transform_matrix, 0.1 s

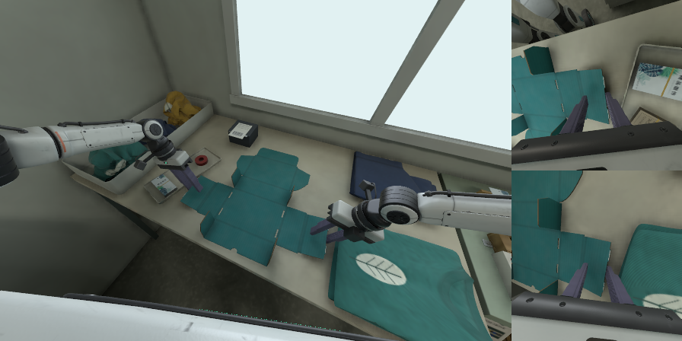R 379 -177 30, 9 32 -94, -26 -91 -33, 44. L 510 295 33, -9 -31 -95, 26 91 -33, 43. Base. Head 7 49. Camera 147 9 581, 66 8 -75, 12 -99 0
right matrix: 0.963 -0.257 0.087 0.379 -0.271 -0.909 0.315 -0.177 -0.002 -0.327 -0.945 0.030; gripper: 0.044
left matrix: -0.963 0.256 -0.088 0.510 0.270 0.910 -0.314 0.295 0.000 -0.326 -0.945 0.033; gripper: 0.043
base: 0.000 0.000 0.000
head: 0.116 0.849

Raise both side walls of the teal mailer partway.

right matrix: 0.962 -0.242 0.125 0.380 -0.272 -0.855 0.441 -0.168 0.001 -0.458 -0.889 0.044; gripper: 0.043
left matrix: -0.963 0.241 -0.123 0.507 0.271 0.856 -0.441 0.286 -0.001 -0.457 -0.889 0.045; gripper: 0.042
head: 0.117 0.847
